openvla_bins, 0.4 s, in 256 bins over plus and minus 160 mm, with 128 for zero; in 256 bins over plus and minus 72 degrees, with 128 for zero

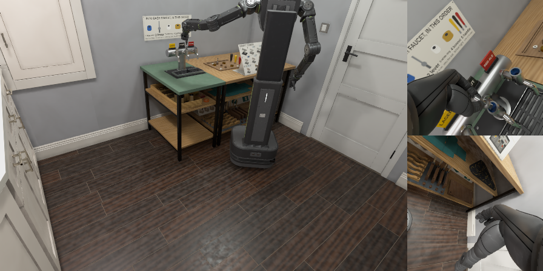R 836 -446 2216, 13 87 47, -6 -46 88, 81, tips 13 -10 103, 18 89 104, 3 90 105, -11 90 102, -24 88 86. L -159 -852 2164, -2 81 58, 27 57 -78, 0, tips 13 -30 104, 14 -46 106, 5 -37 57, -8 -34 51, -18 -34 46. Base. Camera 1515, 5 -84 -55

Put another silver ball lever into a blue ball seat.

128 128 128 128 128 128 255 128 128 128 128 128 128 128 128 128 128 128 128 128 128 128 128 138 134 128 128 128 0 128 128 128 128 128 128 128 128 128 128 128 128 128 128 128 128 128 128
